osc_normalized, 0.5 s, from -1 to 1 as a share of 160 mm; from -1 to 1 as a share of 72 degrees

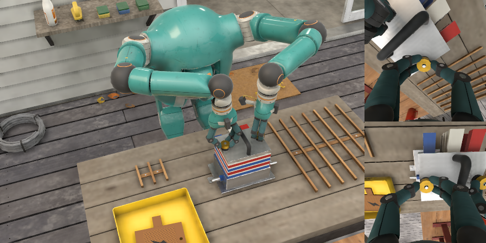R 555 -64 168, 1 6 -100, -2 100 6, 18, tips 0 -18 145, 12 15 146, -12 19 147. L 554 62 168, 0 -7 -100, -75 66 -4, 17, tips 0 18 144, 12 -14 145, -12 -19 146. Base. Camera 1437 -438 1146, -71 19 -68, 31 95 -5

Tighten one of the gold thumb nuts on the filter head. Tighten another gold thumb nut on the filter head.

[-0.003, 0.000, 0.000, -0.003, 0.016, -0.179, 0.95, 0.000, -0.016, 0.014, 0.000, 0.005, 0.009, 0.000, 0.011, 0.003, 0.000, 0.000, 0.000, 0.000, 0.000, 0.000, 0.96, 0.000, 0.006, 0.006, 0.000, 0.000, 0.000, 0.000, 0.000, 0.000, 0.000, 0.000, 0.000]
